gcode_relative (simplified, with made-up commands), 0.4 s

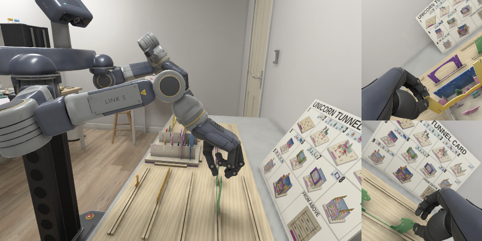R 644 -340 932, 6 1 -100, 100 -1 6, 14, tips 15 32 125, 24 61 125, 6 61 125, -10 40 66, -21 39 60. L 480 61 1042, 6 0 -100, -100 1 -6, 0, tips 15 -40 124, 23 -53 125, 7 -52 125, -10 -43 56, -22 -42 51. Base. Camera 605 -808 1197, -13 95 -29, 99 14 1

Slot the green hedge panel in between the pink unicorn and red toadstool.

T1 G91 G1 X0.8 Y-0.2 Z-1.0 A-0.4 B0.2 C0.1 S13.3
T2 G91 G1 X-0.3 Y0.2 Z-7.8 A0.0 B0.0 C0.0 S0.1
